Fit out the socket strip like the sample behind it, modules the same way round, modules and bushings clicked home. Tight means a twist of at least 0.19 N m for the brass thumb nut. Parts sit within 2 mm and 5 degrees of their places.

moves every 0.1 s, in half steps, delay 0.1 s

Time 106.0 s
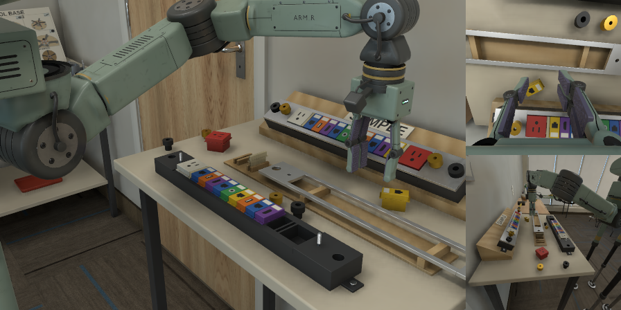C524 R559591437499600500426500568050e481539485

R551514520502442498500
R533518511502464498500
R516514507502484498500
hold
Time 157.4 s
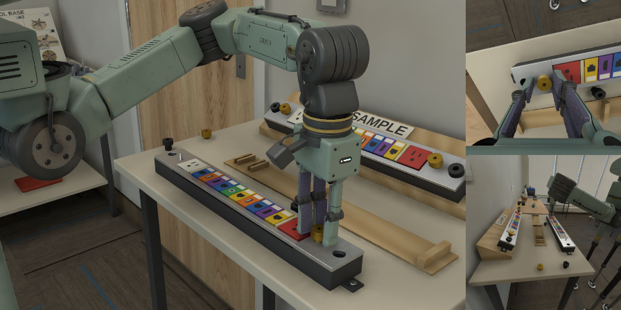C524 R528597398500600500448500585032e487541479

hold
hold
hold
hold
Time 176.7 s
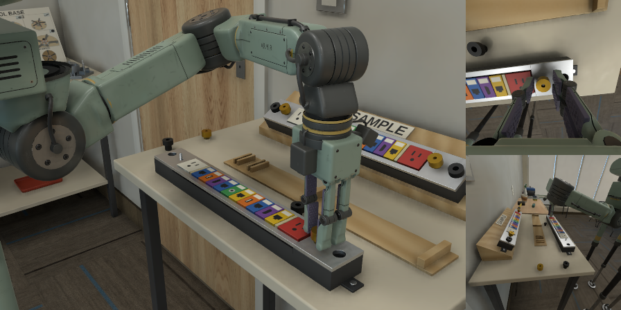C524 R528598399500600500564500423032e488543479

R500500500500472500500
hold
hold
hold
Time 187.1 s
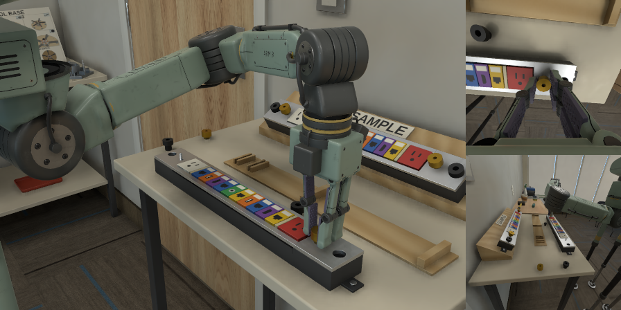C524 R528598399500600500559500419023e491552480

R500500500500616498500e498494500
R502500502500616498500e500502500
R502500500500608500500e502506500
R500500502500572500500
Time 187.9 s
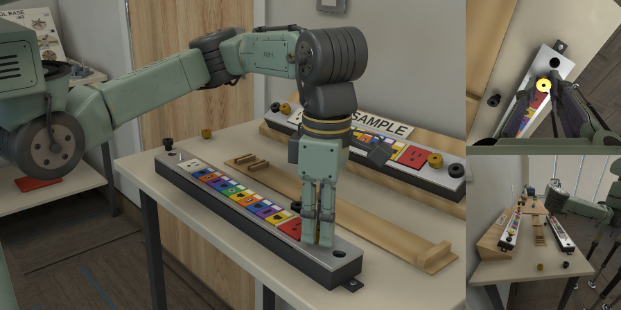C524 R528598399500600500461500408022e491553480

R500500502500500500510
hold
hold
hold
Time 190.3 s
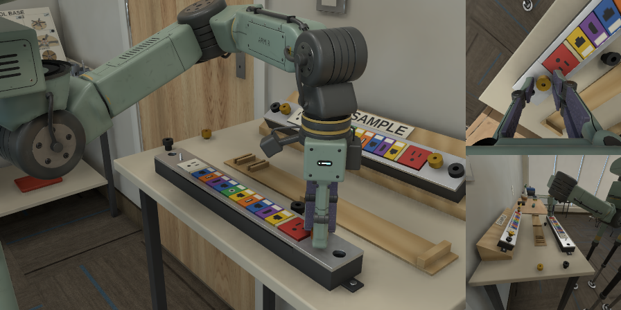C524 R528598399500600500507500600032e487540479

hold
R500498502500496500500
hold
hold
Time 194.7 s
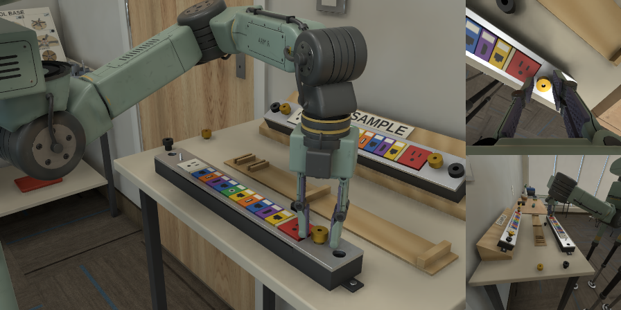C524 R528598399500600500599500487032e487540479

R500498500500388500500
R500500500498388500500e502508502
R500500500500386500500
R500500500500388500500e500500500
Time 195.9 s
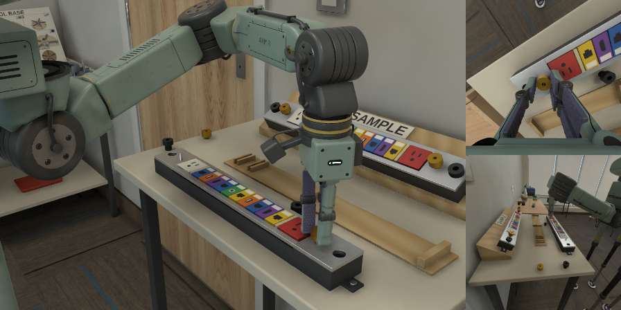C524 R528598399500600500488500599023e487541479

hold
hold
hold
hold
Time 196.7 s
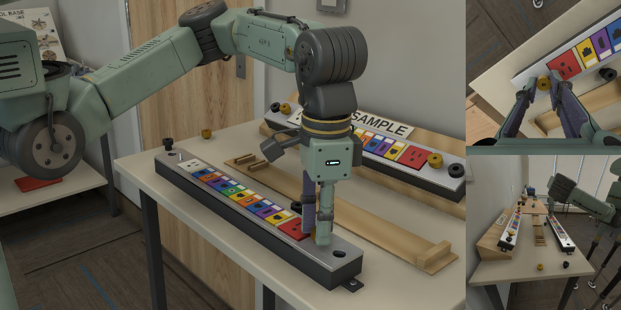C524 R528598399500600500499500600022e487541479

R502500500500614500500e513536501
R500500500500616500500
R500500502500614500500e510532500
R500502502502614500500
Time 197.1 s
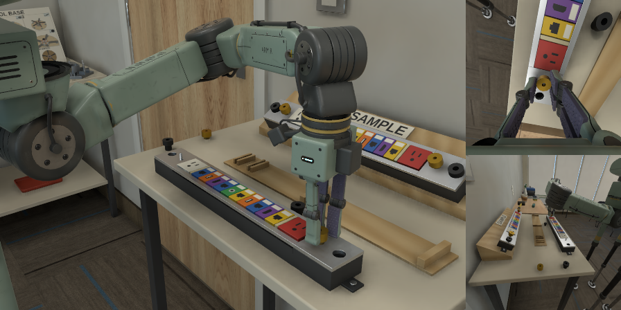C524 R528597399500600500577501564022e490551480

R502502500502616498500e505510497
R500502500500618500500e498494500
R500502502500618500500
R502500502500616500500e500506502
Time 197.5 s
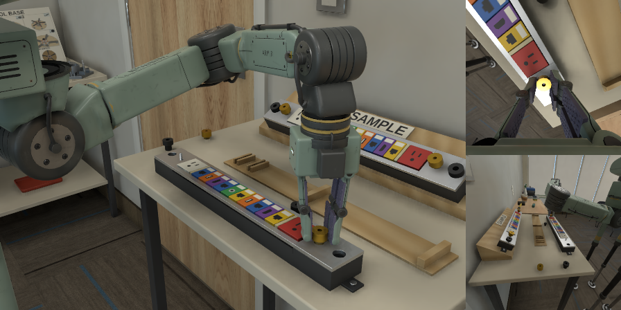C524 R528597399500600500600500497022e491552480

R500500500500614500500e496488501
R500500500500620500500
R502500502500616500500e502506500
R500500500500616500500e498494500
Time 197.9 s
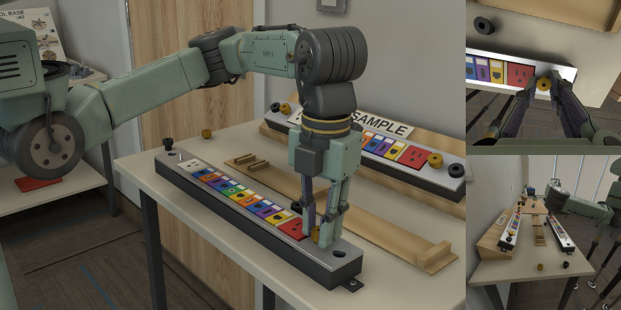C524 R528597399500600500567500426022e491553480

R498500500500616498500e498496500
R498500500500618500500e500506502
R500500500500616500500e498494500
R500500500500592500500
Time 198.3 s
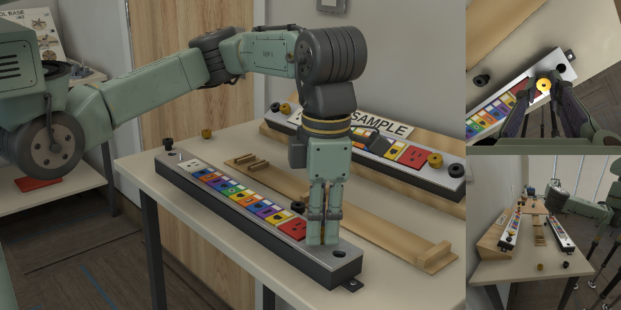C524 R528598399500600500481500402023e491552480

R498500502500548500500
hold
hold
R502500500500530500500e500500500
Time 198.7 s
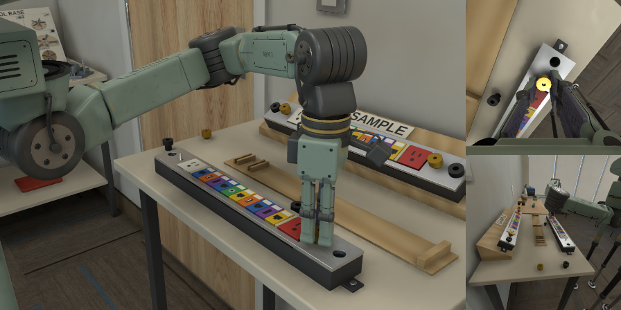C524 R528598399500600500462500408022e491553480

R502500500500552500500
R500500500500542500500
hold
hold
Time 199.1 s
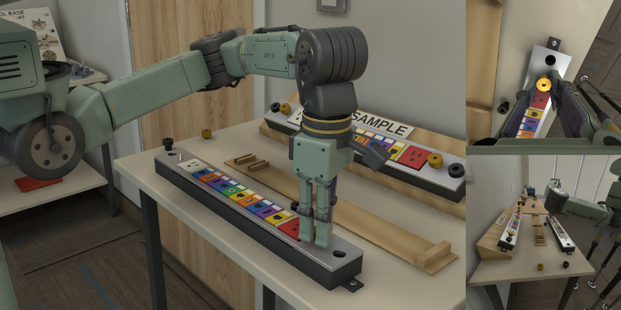C524 R528598399500600500441500419022e491554480

hold
R500500500500502500516
hold
hold
hold
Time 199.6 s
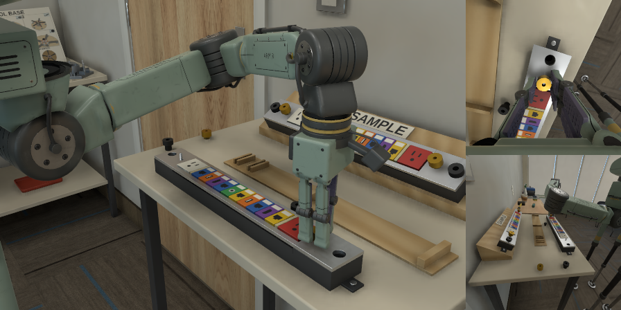C524 R528598399500600500440500420028e491554480

hold
hold
R500494500
R500484500
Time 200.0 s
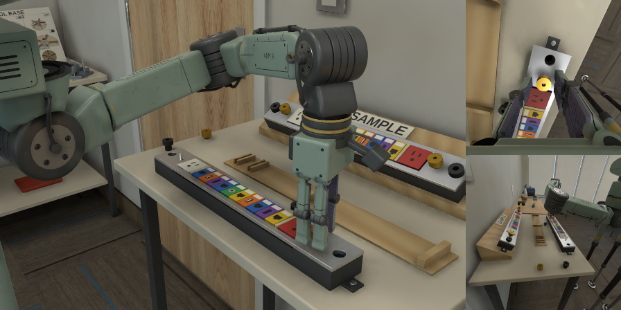C524 R528597399500600500440500420038e491554480

R498478509500494500500
R492476522500480500500
R483482545500458500500e466484534
R474492569500434500500e442478555
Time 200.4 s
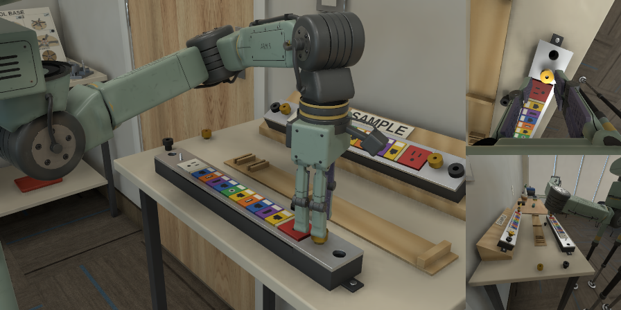C524 R527593402500600500449500414038e490552481

R467500593500414500500e419482572
R461500613500396500500e399484581
R456500620500388502500e386484577
R454500622500386502500e377482567
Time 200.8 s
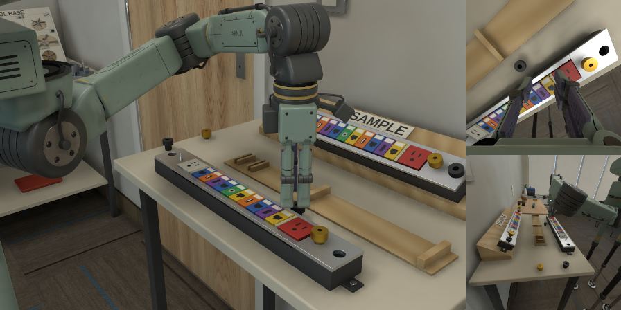C524 R518593426501600500522500402038e467548499

R454500622500386502500e371484558
R457500624500384500500e368480544
R457500624500384502500e368478532
R456500620500386502500e373480519
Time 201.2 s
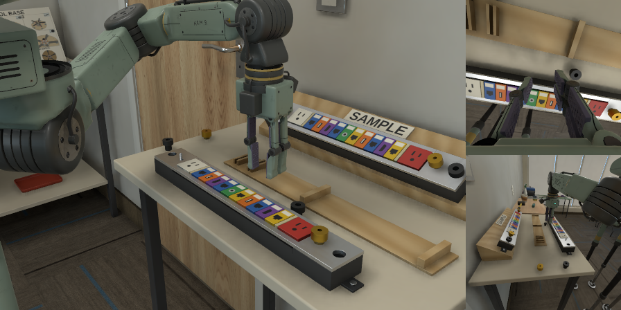C524 R508593451501600499587499451038e439544509

R456500622500386502500e377480508
R455500624500384502500e383478498
R456500622502386502500e394478492
R456500622502386502500e405480485
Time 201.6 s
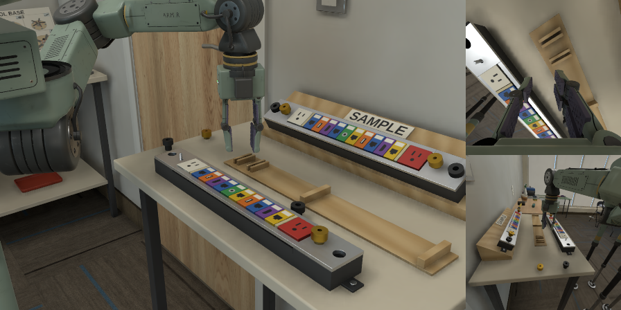C524 R499593477500600499595500532038e415540509

R456500622500386500500e416482481
R454498622500386500500e430506488
R456498620502386502500e445512491
R457502624502384502500e454500487
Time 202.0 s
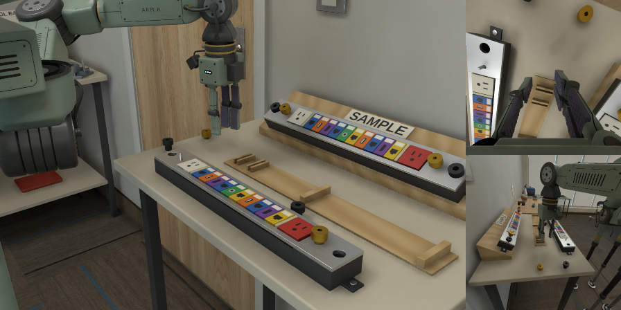C524 R489593502500600499540501592038e399540506

R459508615502394502500e462486484
R462516602500404500500e473488487
R473526577500426500500
R483528553502450500500
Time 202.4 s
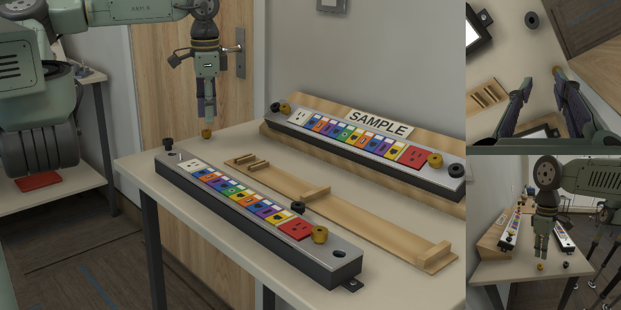C524 R481596523500600499472501596038e393539504

R492522528502472502500
R496510511
hold
hold
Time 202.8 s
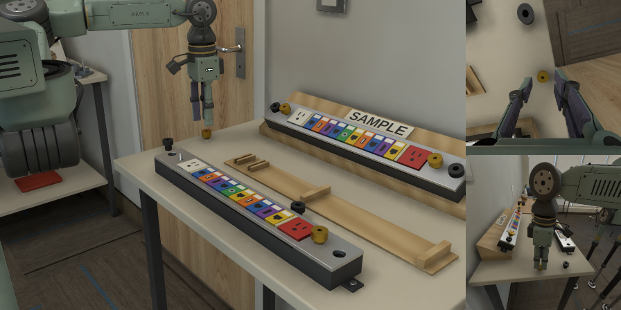C524 R480599527500600500460500592038e393540504

hold
R502508500
R502518500
R502526500502500498500
R502528500e496508501
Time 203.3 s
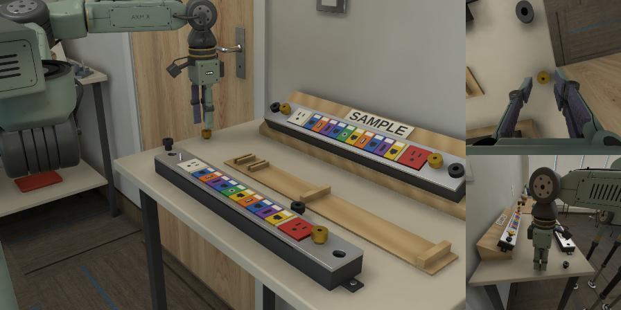C524 R480601527500600500461500592038e393541504

R502528500500500500500
R500522500
R500516500
R500510500500500500474
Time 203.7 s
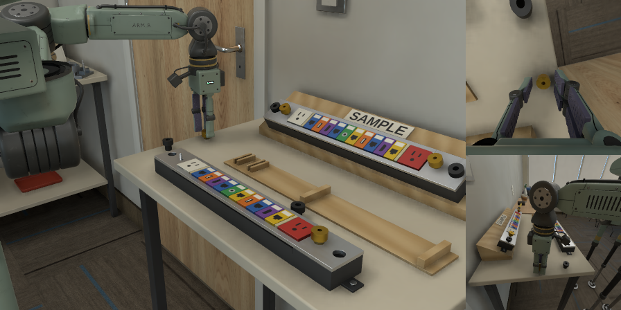C524 R480606527500600500461500592038e393543505

hold
hold
hold
hold
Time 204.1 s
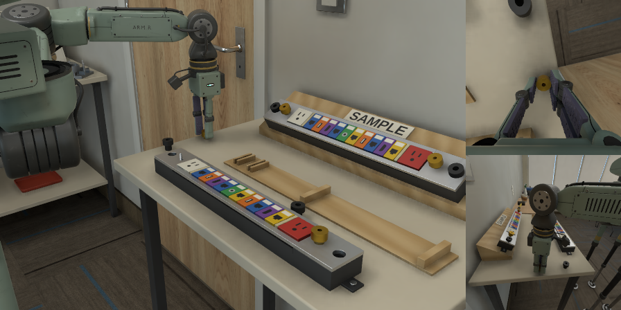C524 R480607527500600500461500592023e393544505

hold
hold
hold
R500498498500498500500
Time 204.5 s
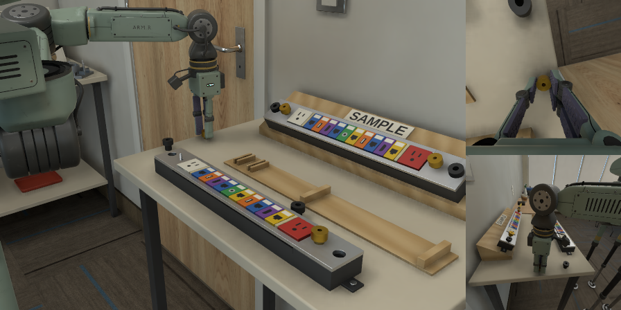C524 R480607527500600500461500592022e393544505

R498488490500488500500
R495474477500474500500
R490452455500450500500e481484488
R486434433500428500500e479490488
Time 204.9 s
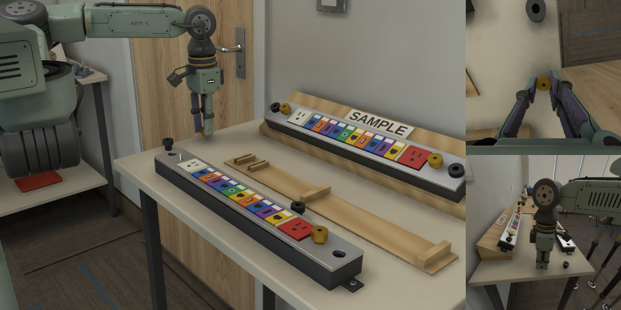C524 R479602522500600501443500582022e391541503

R483430418500408500500e476480483
R480438408498396500500
R480462406498394500500e479468476
R482480406498394500500e481490486
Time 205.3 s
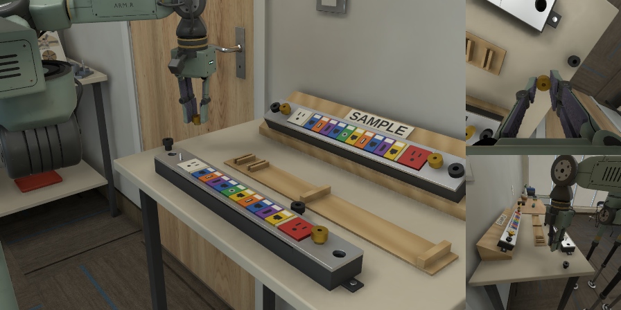C524 R476590506501600501406500535022e387536500

R482494408496392499500e485508495
R480498408496392499500e486500493
R481502410498398498500e491502496
R483502418498408500500e495498497
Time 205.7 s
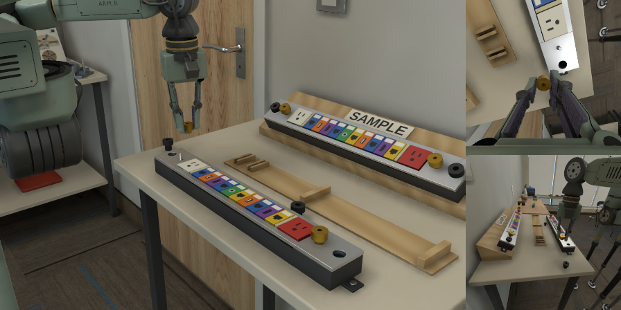C524 R472589485501600501412501453022e382534497

R488508433498424500500e500502502
R490512455498448500500e500498500
R495514477498472500500e500496498
R498510490
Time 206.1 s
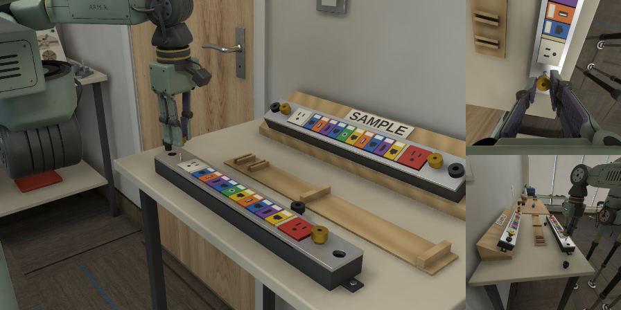C524 R470591475500600501438501422022e382534496

hold
hold
hold
R502504502
R502510502
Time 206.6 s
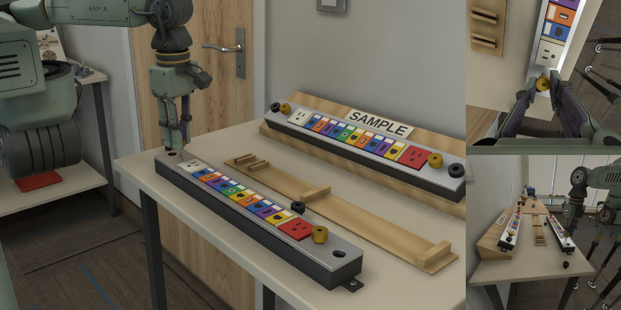C524 R470592474500600500439500421022e382534496

R502512500
R500512500
R500512500
R500514500
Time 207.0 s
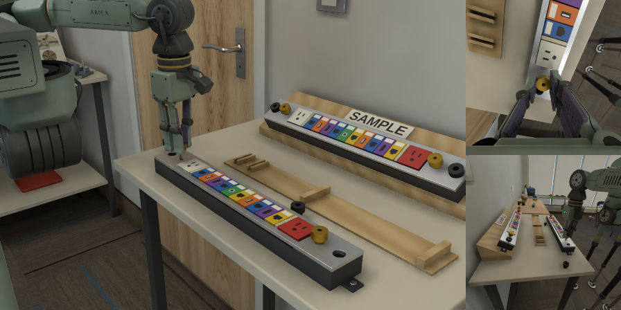C524 R470594475500600500438500421022e383534497

R502514500
R500510500
R500506500
R500504500500506498500
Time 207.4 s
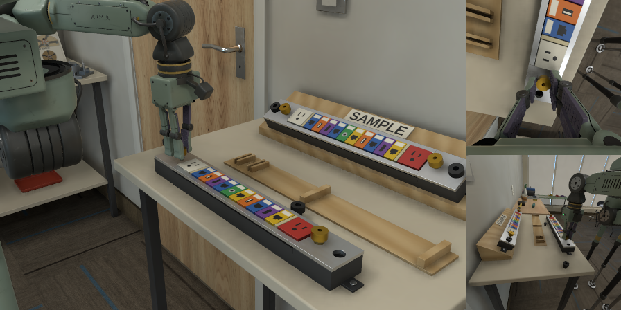C524 R470597475500600500438500421022e383535497

R502502500500548500500
R502502500500594500500
R502502498500620500500e511566532
R502502498500626498500
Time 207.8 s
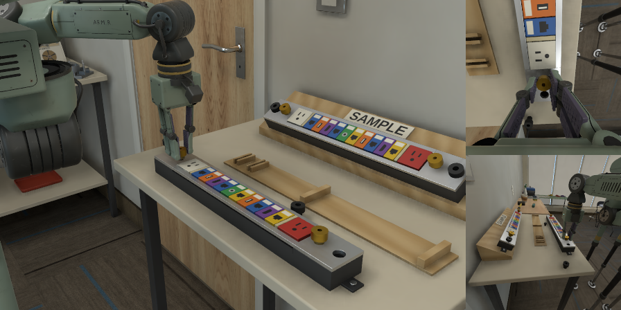C524 R470597475500600500411500455022e384541500

R502502498500624500500e516560525
R502502498500626500500e511534514
R500502498500624500500e498508502
R500502498500622500500e498498498
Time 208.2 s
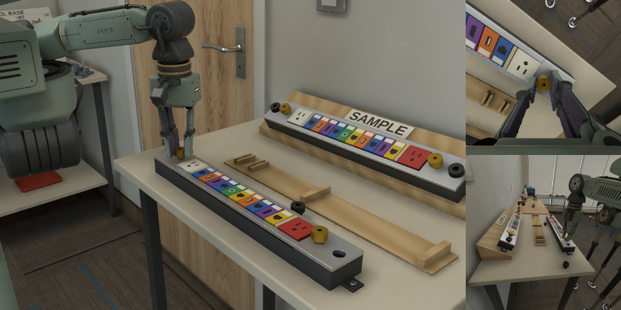C524 R470597474500600500414500551022e387552505

R500502498500624500500e498502500
R500502498500624500500e496502501
R500504500500626500500e500506502
R500504500500626500500e500502500
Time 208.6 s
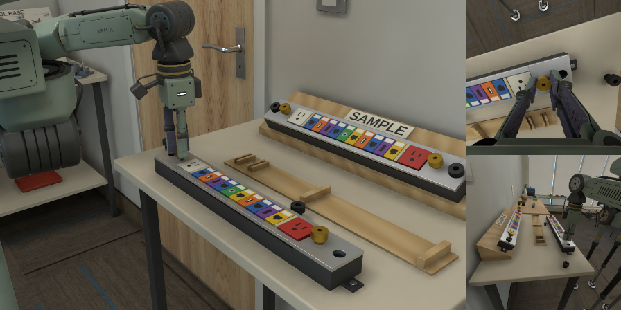C524 R470597474500600500474500597022e387552505

R500504500500626500500e498496498
R500504500500626500500e498498498
R500504500500624500500e500502500
R500504500500626500500e500502500
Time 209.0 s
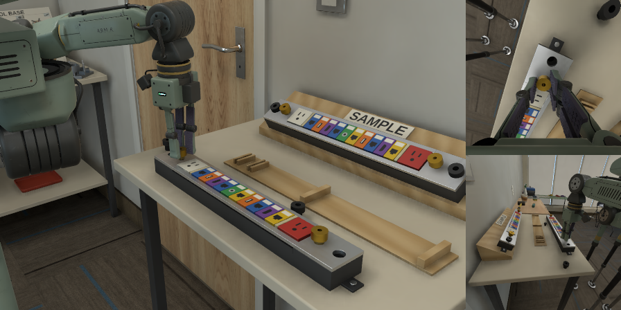C524 R470597474500600500560500580022e386552505

R500504500500624500500e500504502
R500504500500626500500e500504502
R500504500500626500500e498494498
R502504500500626500500e503506503
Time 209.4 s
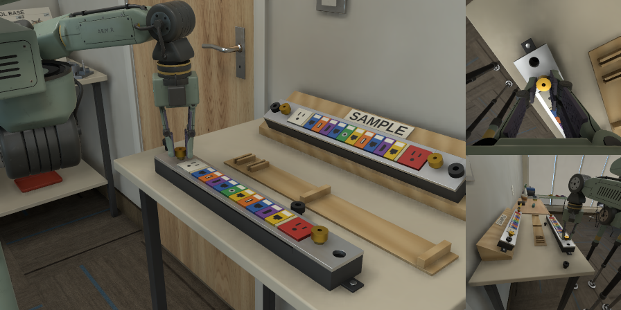C524 R470597474500600500600500504022e387552505

R502504500500624500500e500502502
R502504500500624498500e500500498
R502504500500622498500e498502498
R502504500500624500500e498500500
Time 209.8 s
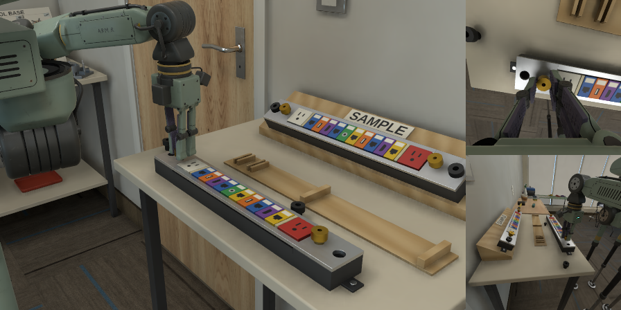C524 R470597475500600500558500419022e387552505

R502504500500626498500e506524507
R502504500500620498500e513544514
R502504500500578500500
R502504500500528500500
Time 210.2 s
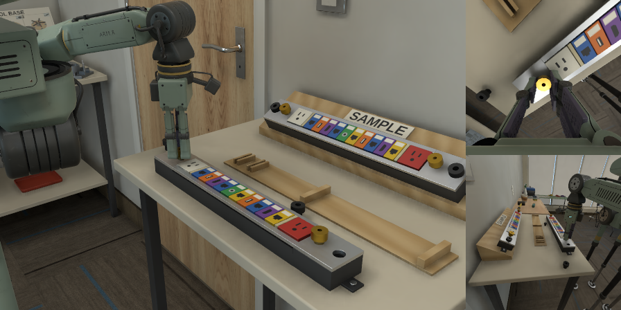C524 R470597475500600500489500401022e388556506

hold
hold
R502504500500500498510
hold
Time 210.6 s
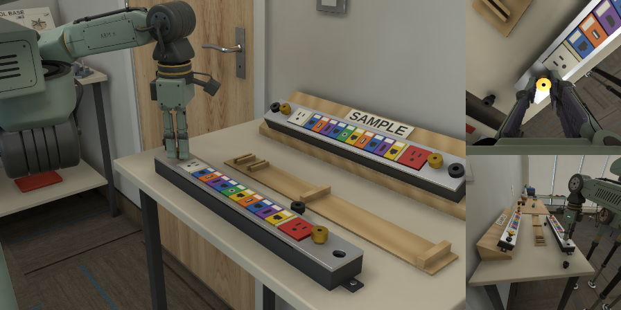C524 R470597475500600500483500401023e389558507

hold
hold
R500498500500492500500
R498498500500452500500e490472490
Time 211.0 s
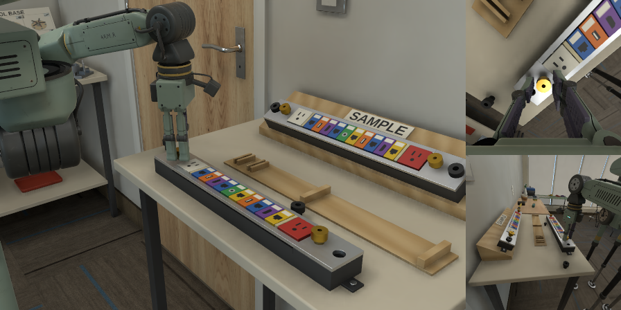C524 R471597475501600500485500401032e389558507

R498496500500406500500
R498498500500380500500e479436476
R500498500500374500500e482428471
R500500500498376500500e481428467
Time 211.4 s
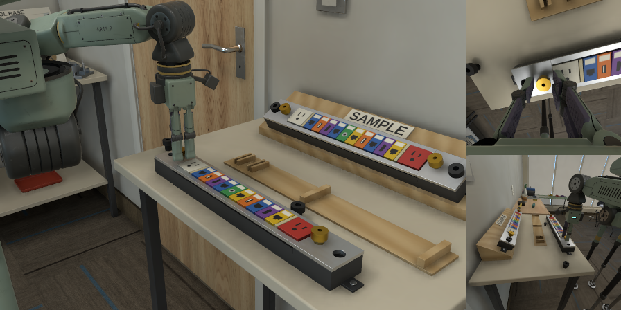C524 R470597475500600501557501418032e385546503

R500500500498374500500e487452476
R500500498500376498500e491476486
R500500498500376500500e497494497
R500500500500374500500e498500500
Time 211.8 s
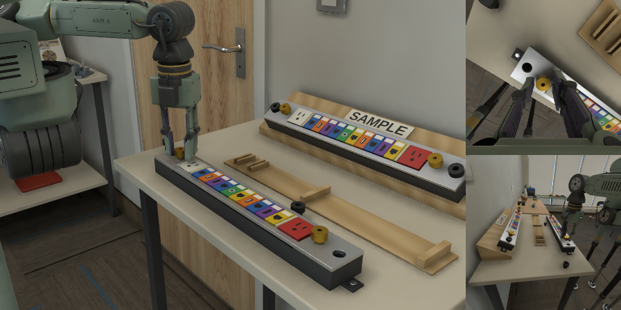C524 R470597474500600500599500483032e383539499

R500500500500376500500e498500500
R500500500500376500500e495494497
R500500500500376500500e500500500
R502500500498376500500e498500500
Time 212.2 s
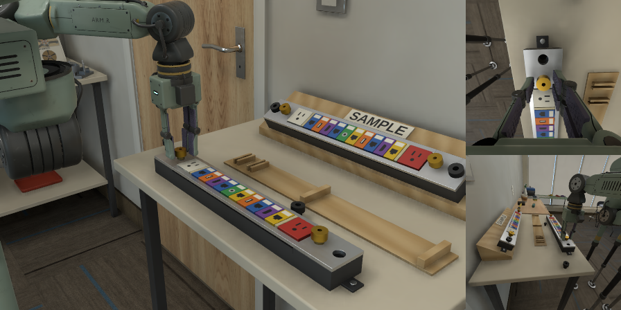C524 R470597474500600500566500575032e383538499

R502500500498376500500e500504502
R500500500500376500500e500504502
R500500500500376500500e501508504
R500500500500374500500e500500500
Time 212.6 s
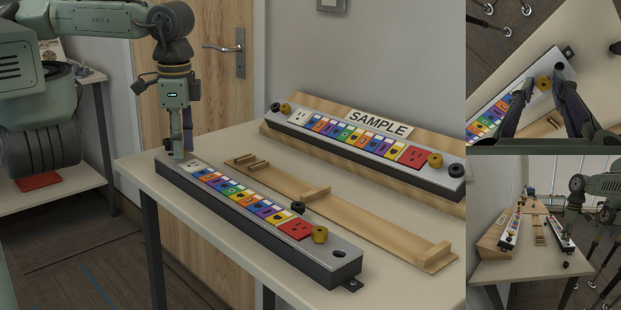C524 R470597474501600500484500599032e383539499

R502500500500374500500e499492496
R500500500500374500500e500496498
R500500500500376500500e500502502
R500500502500376500500e503508505
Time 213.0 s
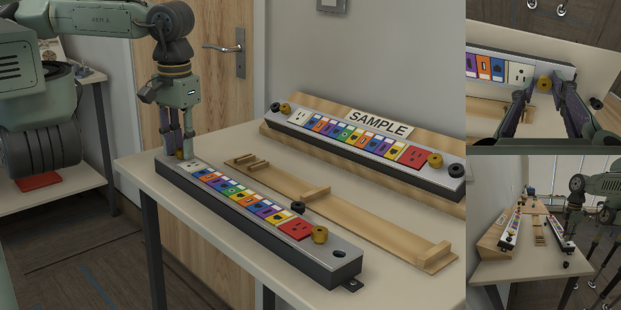C524 R470597474501600500412500548032e383538499

R500500502500384500480e500502502
R500500500500424500500
R500500500500472500500
hold
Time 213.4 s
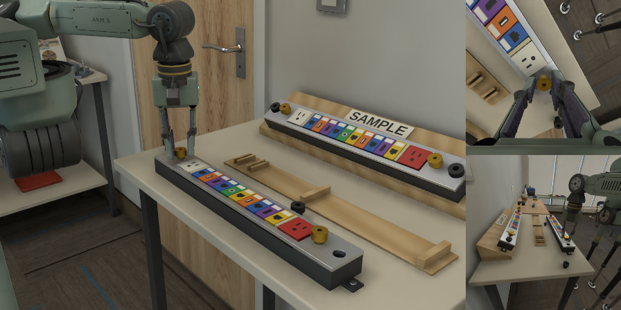C524 R470597474500600501400500495023e383538499

hold
hold
hold
hold
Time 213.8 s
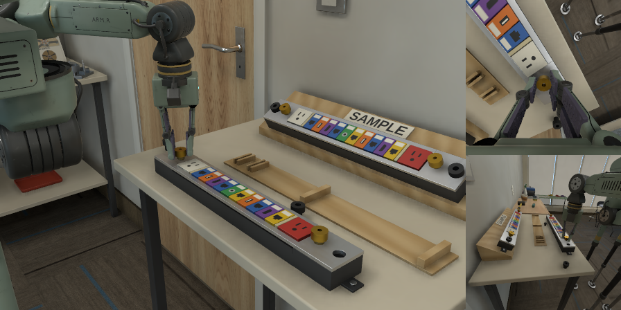C524 R470597474500600500400500495022e383538499

R500500500500508498500
R500500500500550498500
R502500500500594500500
R502500500500620500500
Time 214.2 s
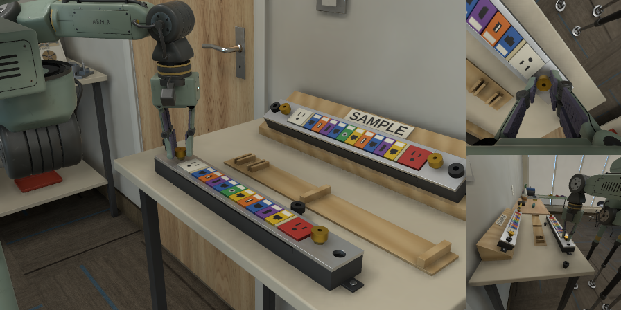C524 R470597474500600500402500518022e384540500

R500500500500624500500e518566527
R500500500500626500500e509532512
R500500500500624500500e500500500
R500500500500626500500e500504502
